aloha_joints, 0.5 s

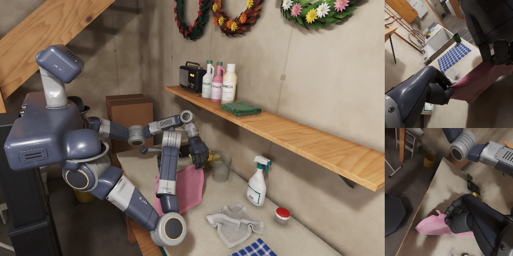R joints 37 56 -60 114 74 -95 -15, 382 -60 235, -1 -5 -100, 22 97 -5, 0, tips 15 45 121, 21 59 125, 4 58 125, -12 53 121, -28 55 109. L joints 3 69 -43 57 76 -87 -51, 551 -60 237, 0 -5 -100, 4 100 -5, 0, tips 17 -46 122, 19 -61 126, 3 -55 124, -12 -52 122, -28 -54 109. Torso joints 667. Base. Camera 59 -837 794, 48 80 -37, 86 -50 3
[0.044, 1.199, -0.756, 0.995, 1.325, -1.521, -0.890, 0.00, 0.017, -0.046, 0.122, 0.019, -0.061, 0.126, 0.003, -0.055, 0.124, -0.012, -0.052, 0.122, -0.028, -0.054, 0.109, 0.642, 0.972, -1.042, 1.983, 1.298, -1.658, -0.268, 0.00, 0.015, 0.045, 0.121, 0.021, 0.059, 0.125, 0.004, 0.058, 0.125, -0.012, 0.053, 0.121, -0.028, 0.055, 0.109, 0.667, 0.000, 0.000, 0.000]

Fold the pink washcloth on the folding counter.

[0.166, 1.083, -0.774, 1.048, 1.345, -1.502, -1.002, 0.00, 0.019, -0.070, 0.108, 0.020, -0.040, 0.117, 0.004, -0.047, 0.120, -0.012, -0.052, 0.122, -0.028, -0.055, 0.109, 0.549, 0.912, -1.166, 1.935, 1.149, -1.547, -0.228, 0.00, 0.019, 0.069, 0.108, 0.020, 0.040, 0.117, 0.005, 0.049, 0.121, -0.012, 0.053, 0.121, -0.028, 0.055, 0.109, 0.668, 0.000, 0.000, 0.000]
